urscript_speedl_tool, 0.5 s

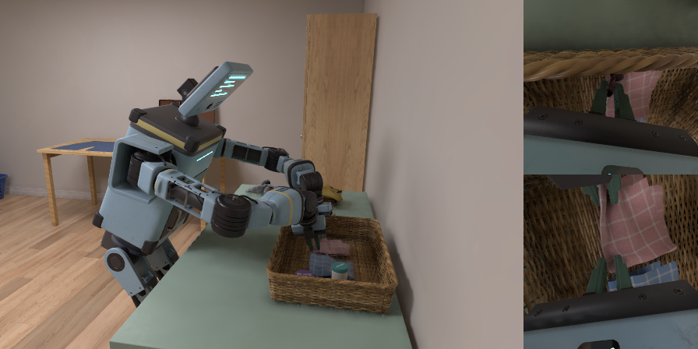R 196 584 1236, 27 92 29, 95 -21 -22, 15. L 231 582 1329, 20 97 -14, 90 -24 -37, 13. Base. Camera 622, 0 25 97, 100 -1 0

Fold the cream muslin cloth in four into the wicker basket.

speedl(in_tool([0.001, -0.014, -0.006, 0.04, 0.01, 0.00]), a=5) # right
rq_move(205) # right
speedl(in_tool([-0.005, -0.022, -0.005, 0.03, 0.00, -0.03]), a=5) # left
rq_move(205) # left
set_base([0.000, 0.000, 0.000])
